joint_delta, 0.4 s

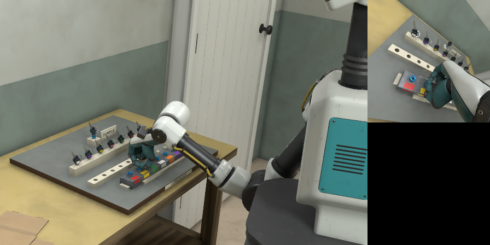R joints 22 4 100 -12 -86 23, 528 -294 52, 0 0 -100, 90 -44 0, 0, tips 17 40 106, 19 51 107, 7 44 67, -10 42 60, -22 40 54. Torso joints 342. Base. Camera 79 1023 773, 23 -90 -38, -96 -28 9

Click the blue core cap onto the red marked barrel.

R519456503502495423501t501503499i501497499m500500500r500500499l501500499 B500500500
